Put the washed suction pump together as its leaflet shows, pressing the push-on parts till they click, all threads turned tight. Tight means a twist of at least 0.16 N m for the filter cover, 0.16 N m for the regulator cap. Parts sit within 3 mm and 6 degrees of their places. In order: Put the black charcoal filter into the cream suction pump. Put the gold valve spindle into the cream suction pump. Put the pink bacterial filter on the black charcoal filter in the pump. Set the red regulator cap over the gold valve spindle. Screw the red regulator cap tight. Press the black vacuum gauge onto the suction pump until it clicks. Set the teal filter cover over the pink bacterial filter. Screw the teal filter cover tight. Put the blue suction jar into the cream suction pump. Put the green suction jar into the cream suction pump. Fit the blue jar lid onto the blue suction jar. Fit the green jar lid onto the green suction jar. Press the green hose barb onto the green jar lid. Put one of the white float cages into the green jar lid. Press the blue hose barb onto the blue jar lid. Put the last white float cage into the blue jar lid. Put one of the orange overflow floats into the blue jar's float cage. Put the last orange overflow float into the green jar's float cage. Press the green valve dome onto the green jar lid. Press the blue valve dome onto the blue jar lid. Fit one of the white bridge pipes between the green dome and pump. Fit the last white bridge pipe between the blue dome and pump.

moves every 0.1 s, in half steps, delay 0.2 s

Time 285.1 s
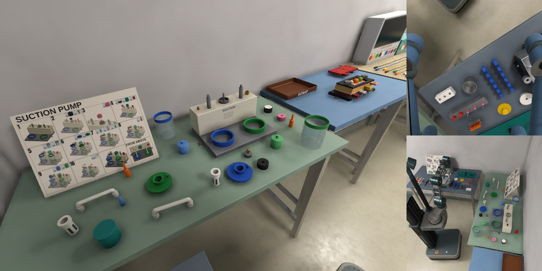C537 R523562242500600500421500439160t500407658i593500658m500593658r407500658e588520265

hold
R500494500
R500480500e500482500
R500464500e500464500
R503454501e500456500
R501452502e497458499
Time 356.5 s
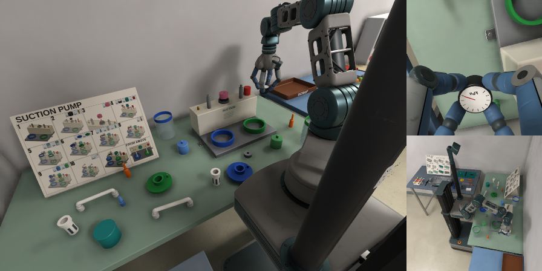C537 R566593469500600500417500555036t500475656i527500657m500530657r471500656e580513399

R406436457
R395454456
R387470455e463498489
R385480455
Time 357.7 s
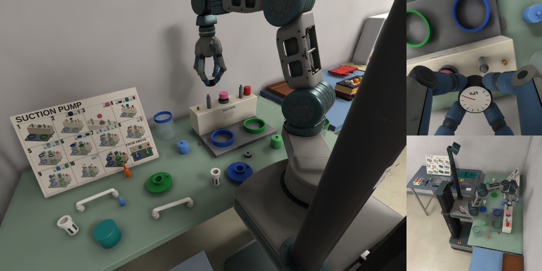C537 R498574440501600500417501555036t500475656i527500657m500530657r471500656e549511392

R475574489
R492554496e500512506
R500526500
R503508501
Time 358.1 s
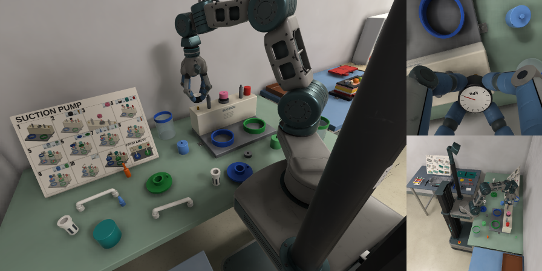C537 R488589436501600500416501555036t500475656i527500657m500530657r471500656e544514393

hold
hold
hold
hold
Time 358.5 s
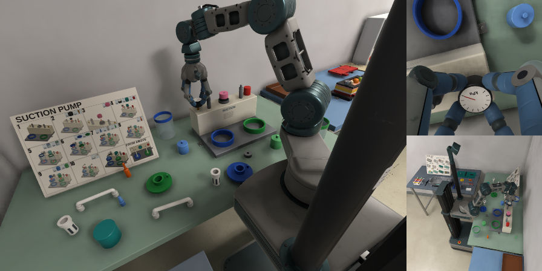C537 R488591436500600500416500555036t500475656i527500657m500530657r471500656e545514394

R501504502500498500500
R501512502500496500500t500520491i473501486m500470485r527501487
R501518502
R500522500
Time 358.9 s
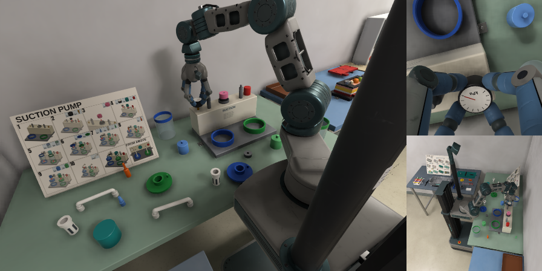C537 R488592437500600500416500554036t500475656i527500657m500530657r471500656e545514394

R502526499
R500530500
R500528500
R500536500
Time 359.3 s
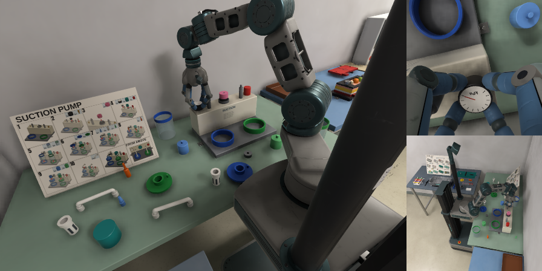C537 R488597437500600500415500553036t500474656i527500657m500530657r471500657e544515395

R500536500
R501532502
R501520502
R501508502
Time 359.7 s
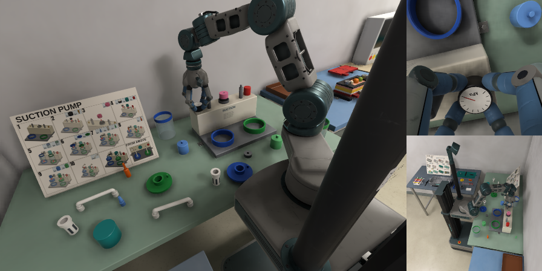C537 R488597437499600501416499554036t500475656i527500656m500530656r471500656e544515395

R501500502
R500494500500500500500
R500492500
hold
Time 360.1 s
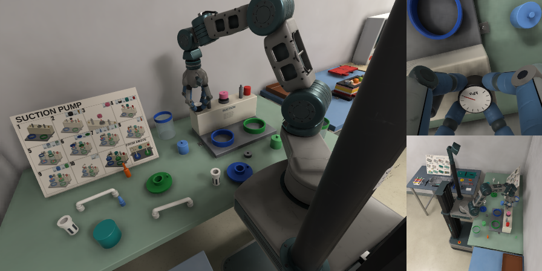C537 R488597437500600500415500553036t500474657i527500657m500530657r471500657e544515394

hold
R500496500t500510496i485500494m500484494r514500494
R500498500t500500499i500500499m500500499r500500499
R500500500t500498500i502500500m500502500r498500500
R500498500t500496500i504500500m500504500r496500500
R500480500t500488500i510500500m500510500r490500500
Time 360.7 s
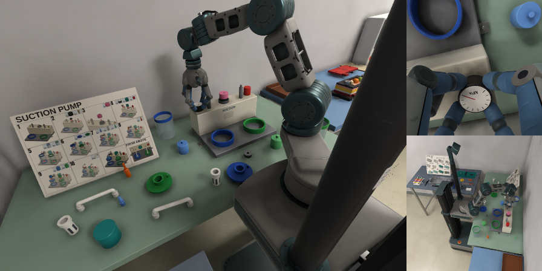C537 R488597437500600500416500553040t500472657i529500657m500532657r469500657e544515394

R497458497500498500500t500476500i521500500m500521500r480500500
R483446478500496500500t500481500i518500500m500515500r484500500
R462444455500494500500t500490500r490500500
R442454430499492498500i504500500m500502500
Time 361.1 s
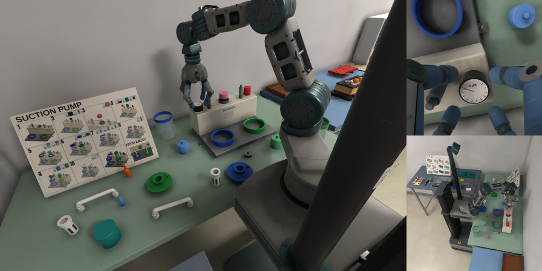C537 R486588434499600500415499552080t500450657i548500657m500549657r452500657e544513393

R431468411499490498500
R428482401500490500500
R433492398500488500500
R439502396500486500500
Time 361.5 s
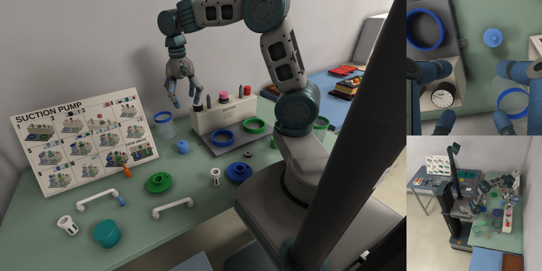C537 R473581417500600500411500546081t500450657i550500657m500550657r450500657e538512386

R440508393500486500500
R444510392498486501500
R448514391498486501500
R450520390500486500500e460512469
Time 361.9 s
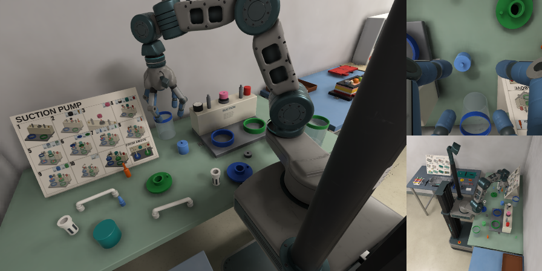C537 R460583394500600500407500537081t500450657i550500657m500550657r450500657e530512379

R452522389500484500500
R452524391498484501500
R452528391498484501500
R452532391498486501500
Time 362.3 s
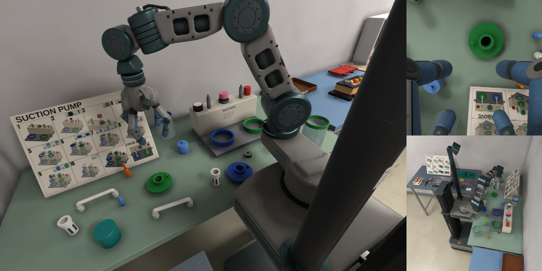C537 R449587370500600500403500526081t500450657i550500657m500550657r450500657e520514372

R452534391499486503500
R454538395501486502500
R454542395500486500500
R452546398498488501500
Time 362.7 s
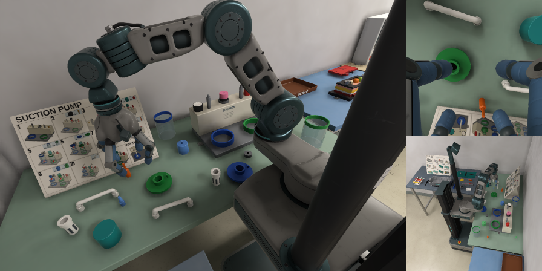C537 R438595346500600500401500515081t500450657i550500657m500550657r450500657e508518361

R452550402498488501500
R454556410501490502500
R459562419501492502500
R471554444499494503500
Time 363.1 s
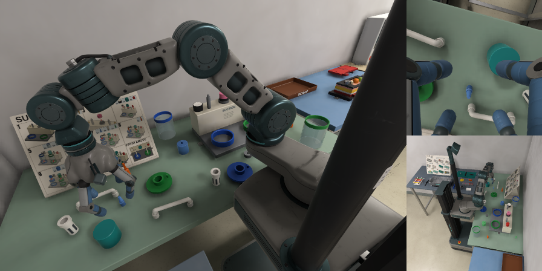C537 R428606325501600500400501507081t500450657i550500657m500550657r450500657e494526348

R484542471499496503500e480532483
R495522491e492518494
hold
hold
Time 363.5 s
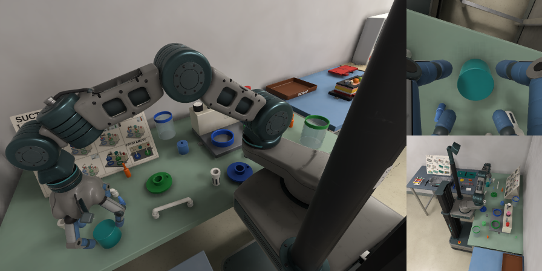C537 R424615316500600500400500504081t500450657i550500657m500550657r450500657e488532343

hold
hold
hold
R498512501t500505500i495500500m500495500r505500500
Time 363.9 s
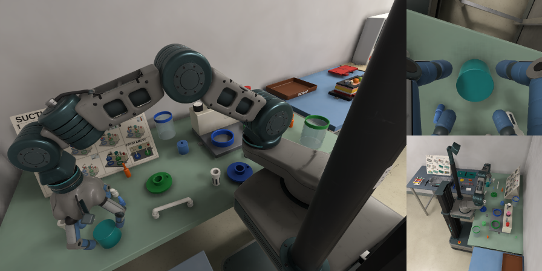C537 R424615316500600500400500504081t500449657i550500657m500550657r450500657e488532343

R498522501
R498530501t500505500i495500500
R498532501t500504500i495500500m500495500r504500500
R501530502t500504500i495500500r504500500
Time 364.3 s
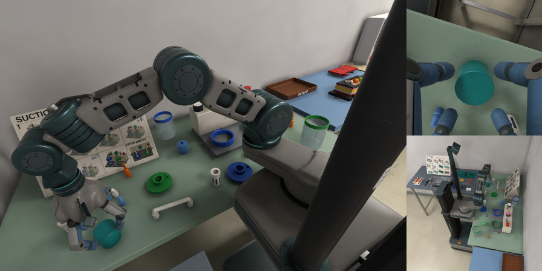C537 R423619316500600500400500504073t500454657i546500657m500546657r454500657e487534343

R501526502t500504500i495500500m500496500r504500500
R500514500t500504500i495500500m500496500r504500500
Rt500504500i495500500m500496500r504500500
Rt500504500i495500500m500496500r504500500
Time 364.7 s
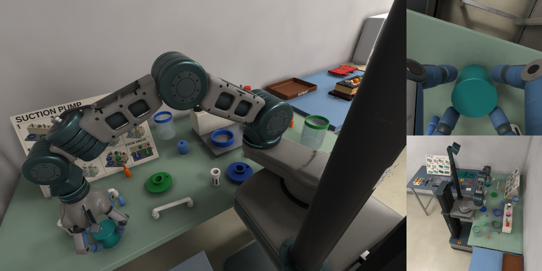C537 R423625316500600500400500504061t500460657i539500657m500541657r459500657e486535342

Rt500504500i495500500m500496500r504500500
Rt500504500i495500500m500496500r504500500
Rt500499500i501500500m500496500r499500500
Rt500502499i495500498m500496499r504500499
R500498500t500508497i486500495m500488496r513500496
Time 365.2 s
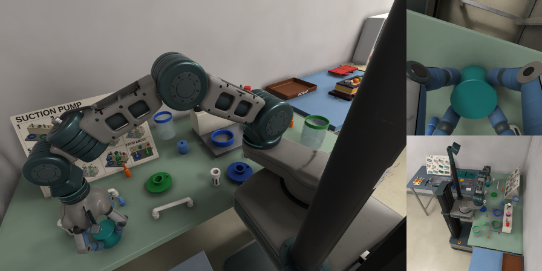C537 R423625316500600500400500504054t500463657i536500658m500537657r462500657e486535342

R500484500t500514496i479500492m500481493r521500493
R503468503t500514495i478500491m500480492r522500492
R515466520500494500500
R530470541500490500500i479500492
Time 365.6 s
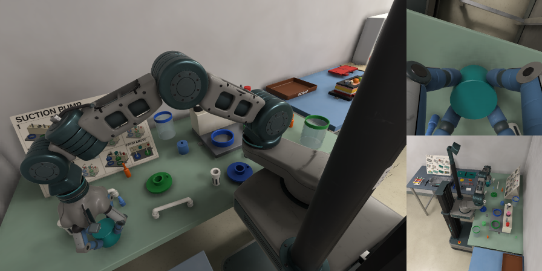C537 R423621317500600500400500504051t500465657i534500657m500536657r464500657e487534343

R544466566500482500500
R558460582499476498500
R565458590499472498500
R565458592499468498500
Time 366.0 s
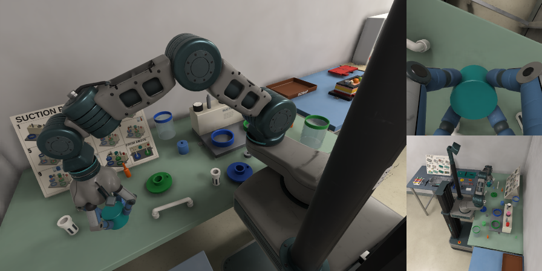C537 R434613332500600500401500488051t500465656i534500657m500535657r464500657e497526352

R564460593501464497500
R563462591502464499500
R562462589500462500500
R562462589499460498500
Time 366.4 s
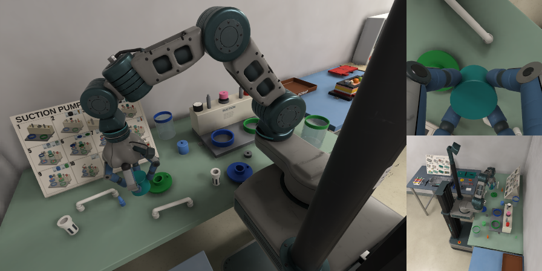C537 R446605350499600500406499466051t500465656i534500657m500535657r464500657e514517364

R562464589501460497500
R562464587501458497500
R562462587501456497500
R560464588502456499500
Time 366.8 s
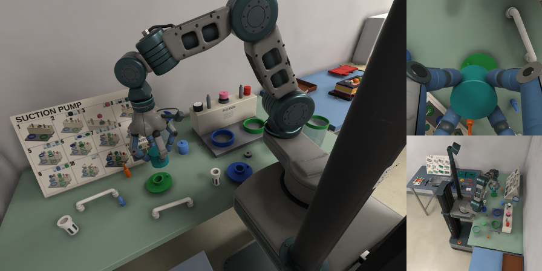C537 R460597369500600500421500439051t500465656i534500657m500535657r464500657e530512373

R559464586500456500500
R561464585499456498500
R560462588502456499500
R560462588502456499500
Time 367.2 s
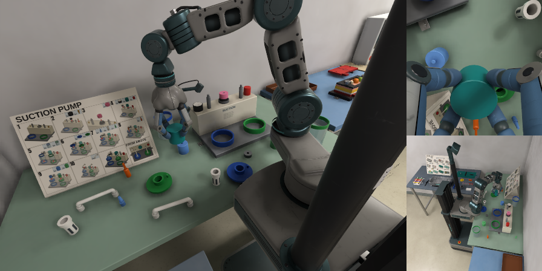C537 R473589388500600499446499416051t500465656i534500657m500535657r464500657e543509378

R559462586499458498500
R559460586499458498500
R559460586502458499500
R560458588502460499500
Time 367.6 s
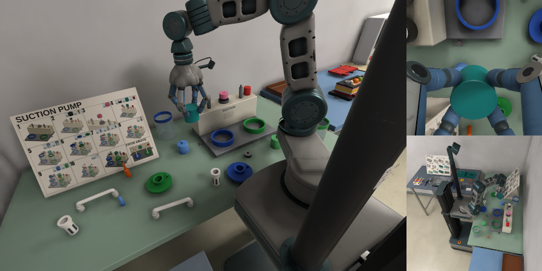C537 R488579409500600499479499402051t500465656i534500657m500535657r464500657e553508381

R560460590502466499500
R562466594500474500500e521508525
R567476598500484500500e517512532
R571492603500490500500
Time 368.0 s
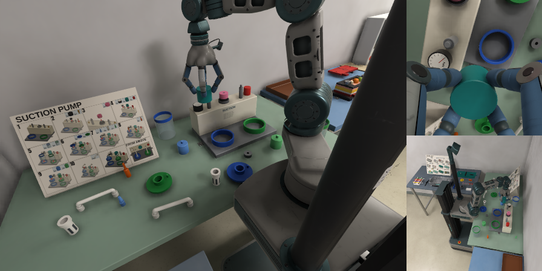C537 R500572427500600500501500400051t500465656i534500657m500535657r464500657e559508385

R565510599
R558526588502498499500
R540536559
R520538529
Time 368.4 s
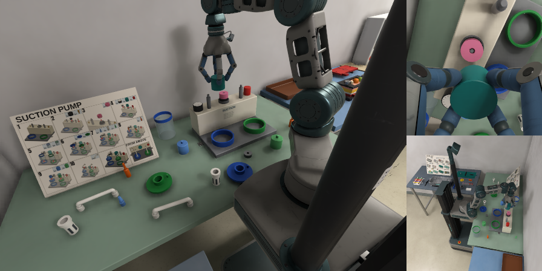C537 R515574448500600499506499400051t500465656i534500657m500535657r464500657e561511393

R505524509502500499500
R500508500
hold
hold
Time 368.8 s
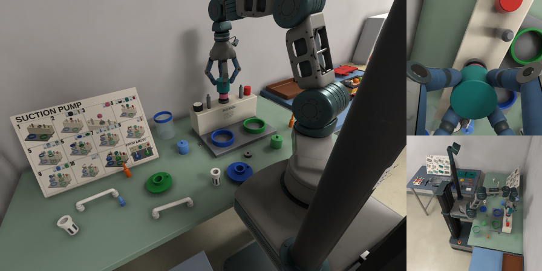C537 R518579452500600500506500400051t500465656i534500657m500535657r464500657e562512395

R498500501
hold
hold
R498500501
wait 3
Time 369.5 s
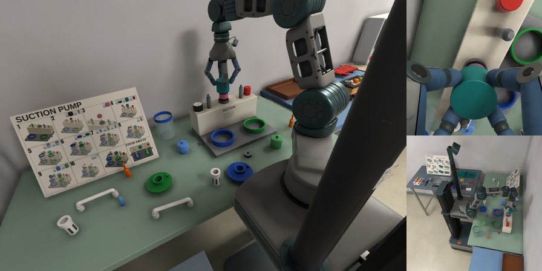C537 R517579452500600500506500400051t500465656i534500657m500535657r464500657e561512395

R504508499
R506520498
R504530499
R502538499
R500542500t500512496i480499492m500480492r522499491
